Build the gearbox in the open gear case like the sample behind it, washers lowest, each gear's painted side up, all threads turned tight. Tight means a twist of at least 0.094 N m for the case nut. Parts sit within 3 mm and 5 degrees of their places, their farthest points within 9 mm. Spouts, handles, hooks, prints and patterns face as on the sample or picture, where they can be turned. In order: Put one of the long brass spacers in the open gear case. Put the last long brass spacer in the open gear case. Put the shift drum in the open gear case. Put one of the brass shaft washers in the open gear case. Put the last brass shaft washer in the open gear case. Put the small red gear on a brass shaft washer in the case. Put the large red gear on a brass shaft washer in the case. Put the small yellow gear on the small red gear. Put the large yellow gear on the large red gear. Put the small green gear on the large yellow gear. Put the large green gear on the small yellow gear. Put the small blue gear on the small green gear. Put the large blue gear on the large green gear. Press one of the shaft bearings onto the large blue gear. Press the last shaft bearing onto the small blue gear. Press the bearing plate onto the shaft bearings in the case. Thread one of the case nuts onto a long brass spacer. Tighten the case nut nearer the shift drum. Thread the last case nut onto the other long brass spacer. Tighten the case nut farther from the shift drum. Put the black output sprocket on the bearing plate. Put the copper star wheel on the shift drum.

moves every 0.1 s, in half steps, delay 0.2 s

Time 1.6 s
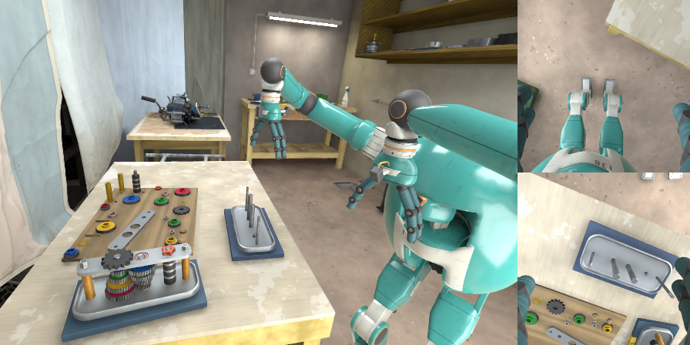C521 R511558460501600501560500420126t500425646i512574647m488574647e548526518 L573568378500600500440500580126t500575645i512426647m488426647e612526315

hold
L506500492500496500500
L516500482500492500500
L529500467500486500500
L539500453500480500500
L549500439500474500500
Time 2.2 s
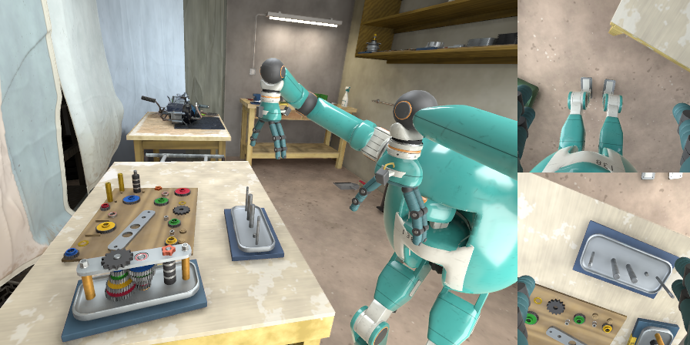C521 R511558460501600500560500420126t500425646i512574647m488574647e548526518 L577568374500600500436500577126t500575645i512426647m488426647e615526311

L560500429500470500500
L564500423500468500500
L566500421500468498500
L566498421500466498500
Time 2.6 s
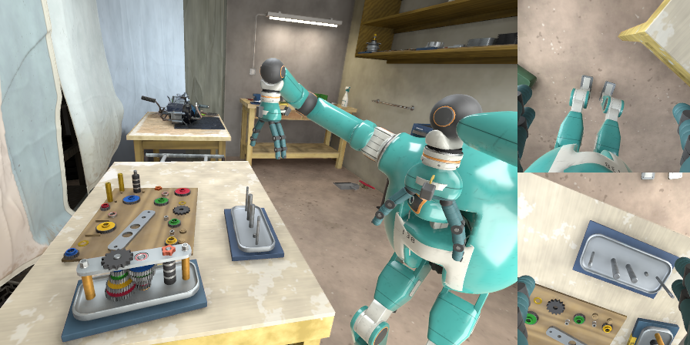C521 R511558460501600500560500420126t500425646i512574647m488574647e548526518 L588569359499600500421499561126t500575645i512426647m488426647e631527299

L566500421500466498500e607498462
L566500423498468498500e613492471
L566500423498468498500
L560498429500470500500
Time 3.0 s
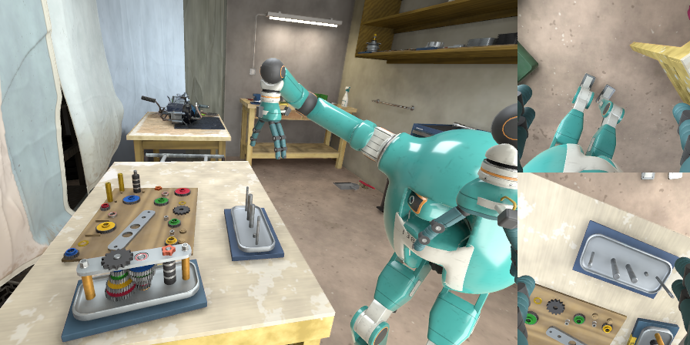C521 R511558460501600500560500420126t500425646i512574647m488574647e548526518 L602569342500600500408500540126t500575645i512426647m488426647e654526290

L551500439500474500500
L539500453500480498500
L527500467500486498500
L514500480498490500500
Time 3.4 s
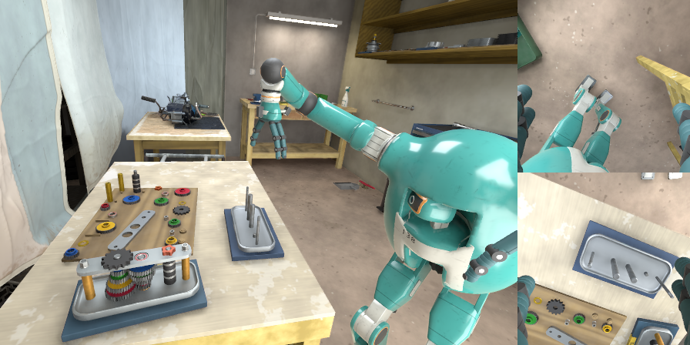C521 R511558460501600500560500420126t500425646i512574647m488574647e548526518 L614568329500600500402500521126t500575645i512426647m488426647e674527289

L506500492498496500500
hold
hold
hold
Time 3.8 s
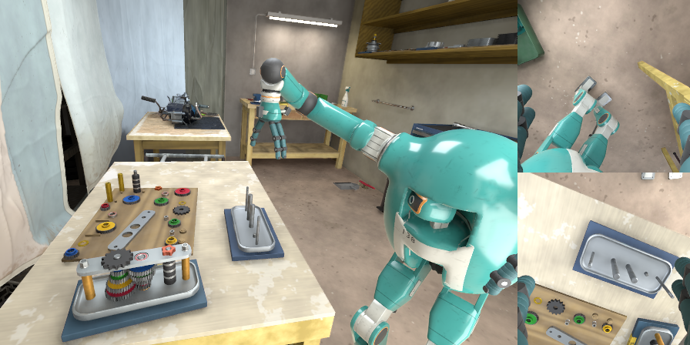C521 R511558460501600501560500420126t500425646i512574647m488574647e548526518 L615568327500600500402500517126t500575645i512426647m488426647e678527289

B500498501
B499496502
B499493504
B498490506
B498487507
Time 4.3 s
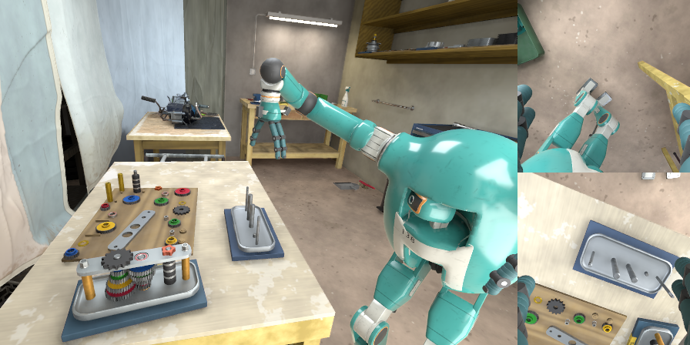C521 R510558461501600501560500420126t500425646i512574647m488574647e547526519 L615569327500600500401500517126t500575645i512426647m488426647e678527291

B497484508
B497482510
B496479512
B496477513
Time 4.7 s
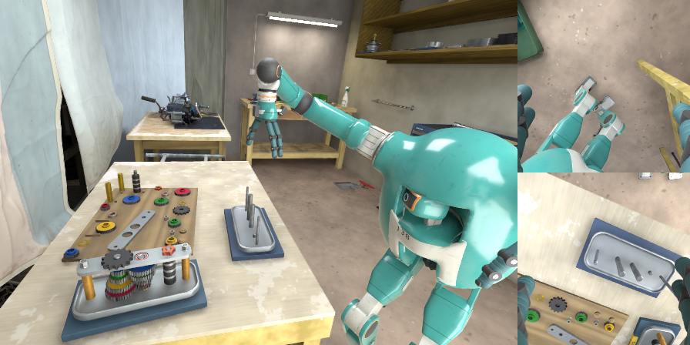C521 R507558463501600501562500422126t500425646i512574647m488574647e542526522 L615569332500600500401500515126t500575645i512426647m488426647e678527297

B496474514
B495472515
B495470517
B495469518
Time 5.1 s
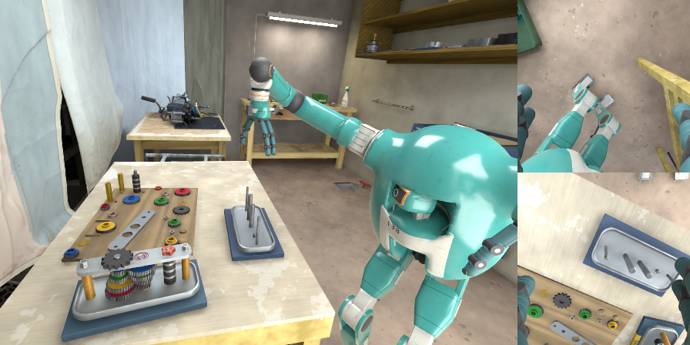C521 R500558466501600501565500424126t500425646i512574647m488574647e533526527 L614568340500600500401500511126t500575645i512426647m488426647e679527308

B494467519
B494465519
B494464520
B494462521
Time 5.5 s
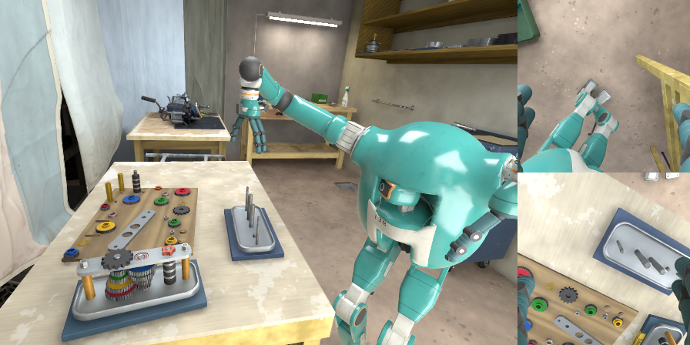C521 R492558470501600501569500428126t500425646i512574647m488574647e521526533 L612569350500600500400500505126t500575645i512426647m488426647e679527322

B494461521
B494461522
B493460522
B493460522
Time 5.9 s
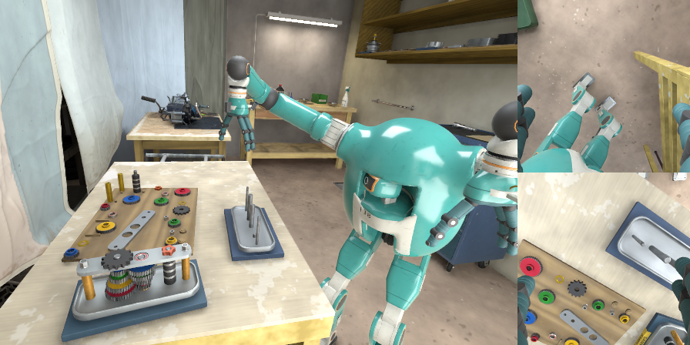C521 R482558475501600501574500432126t500425646i512574647m488574647e506526539 L609568362500600500400500499126t500575645i512426647m488426647e677527339

B493459522
B494460523
B494460523
B493460522
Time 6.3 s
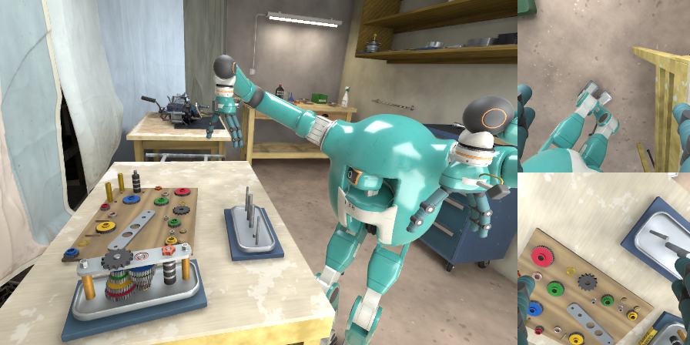C521 R470558479501600501578500437126t500425646i512574647m488574647e490526545 L605568375500600500400500492126t500575645i512426647m488426647e674527356

B493461521
B494462521
B494463521
B494464520
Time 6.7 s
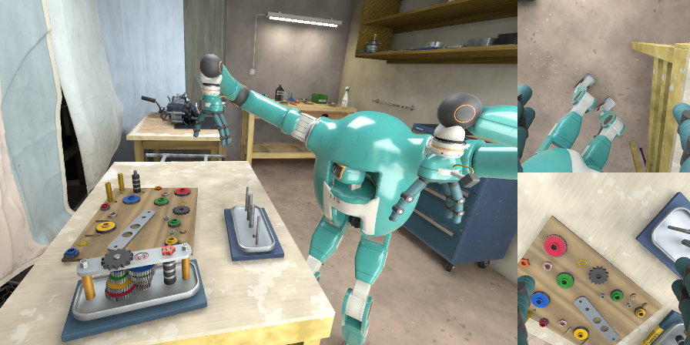C521 R459558482501600501582500443126t500425646i512574647m488574647e475526549 L600568387500600500401500486126t500575645i512426647m488426647e671527373

B494465519
B495467518
B495469518
B495471516
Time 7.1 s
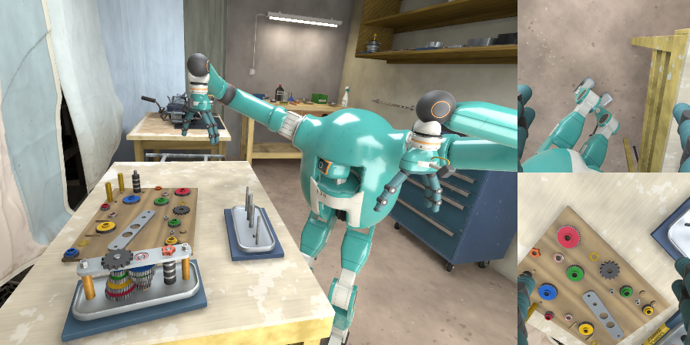C521 R449558484500600501585500448126t500425646i512574647m488574647e461526552 L595568398500600500402500480126t500575645i512426647m488426647e667527388

B495473515
B496475514
B496477513
B496480511
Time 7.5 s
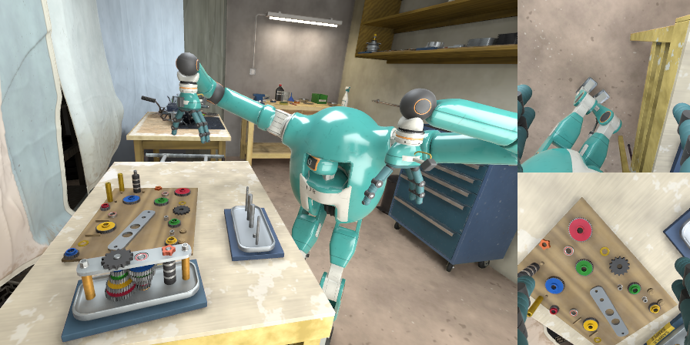C521 R440558485500600501588500452126t500425646i512574647m488574647e450526553 L591568406500600500403500475126t500575645i512426647m488426647e663527399

B497483509
B498485508
B498488507
B498491505
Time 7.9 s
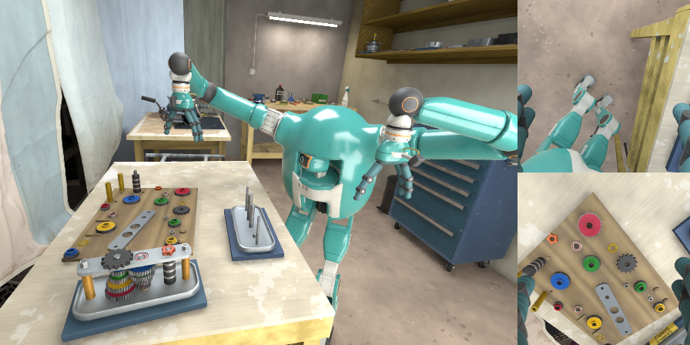C521 R435558486500600501589500455126t500425646i512574647m488574647e442526554 L588568412500600500404500472126t500575645i512426647m488426647e660527406

B499494504
B499496502
hold
hold
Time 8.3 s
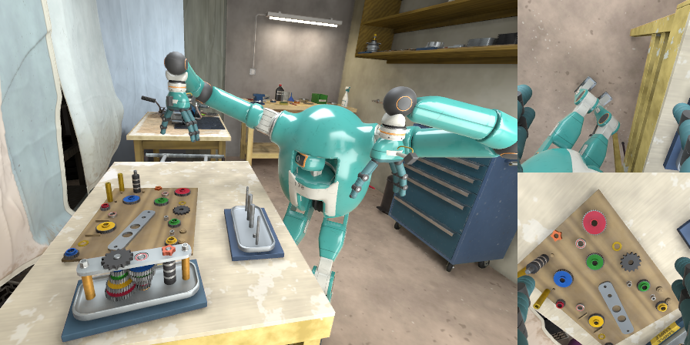C521 R432558486500600501590500456126t500425646i512574647m488574647e439526555 L586568414500600500404500471126t500575645i512426647m488426647e659527409

hold
hold
hold
hold
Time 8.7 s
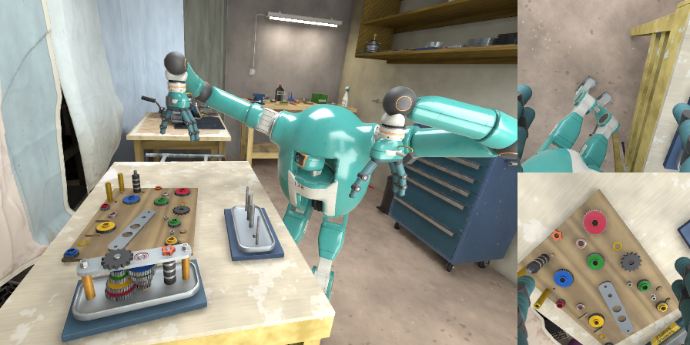C521 R432558486500600501590500456126t500425646i512574647m488574647e440526555 L586568414500600500404500471126t500575645i512426647m488426647e659527409

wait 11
R498500500
R496502500
R496504500
R494504500500498498500
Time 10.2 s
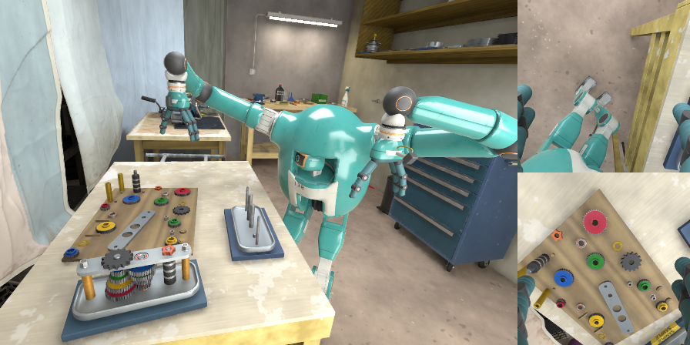C521 R432558486500600501590500456126t500425646i512574647m488574647e439526555 L586568414500600500404500471126t500575645i512426647m488426647e659527409

R492502500
R492504500
R492506498498498498500
R488506498e496510500
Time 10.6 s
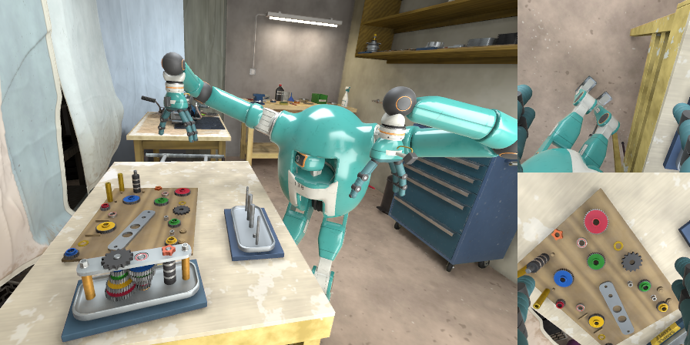C521 R430559486502600501590499457126t500425646i512574647m488574647e439527555 L586568414500600500404500471126t500575645i512426647m488426647e659527409

R486506500
R486506498498498498500
R486508500
R484508500500498498500e496508498
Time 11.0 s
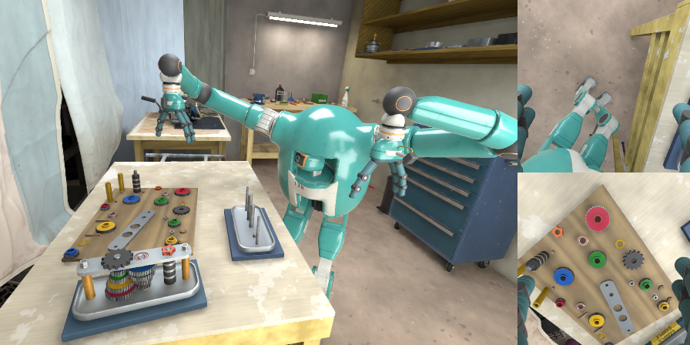C521 R428560486503600500591497458126t500425646i512574647m488574647e439528555 L586568414500600500404500471126t500575645i512426647m488426647e659527409

R482510498500498498500e496510496
R482510496498496498500e496508496
R482512498498496498500e496508498
R480510498498496498500e496508498
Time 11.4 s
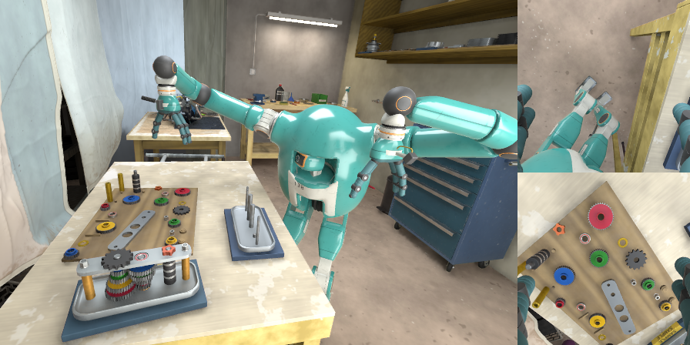C521 R424562485505600499591495460126t500425646i512574647m488574647e438529554 L586569414500600500404500471126t500575645i512426647m488426647e659527409

R478512497498498498500e496508496
R478512497498498498500e496508496
R478512497498496498500e496508494
R476512497498496498500e496506494
